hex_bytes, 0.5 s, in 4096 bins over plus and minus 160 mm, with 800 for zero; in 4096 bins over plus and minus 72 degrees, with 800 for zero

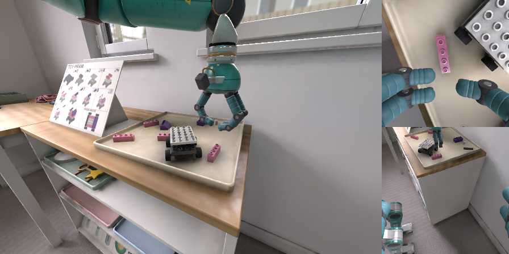R 402 -84 -71, -51 52 68, 78 -5 62, 126, tips 0 -75 146, 12 74 147, -12 74 147. L 67 123 304, 2 100 3, -76 0 65, 21, tips 0 20 130, 12 -18 131, -12 -18 130. Base. Head 38 22. Camera 211, 0 37 93, 100 0 0

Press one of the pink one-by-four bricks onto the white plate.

8008008008008008000008008008008008008008008008007FE7E997E7F382F6F0D4A800800800800800800800800800800800800800800
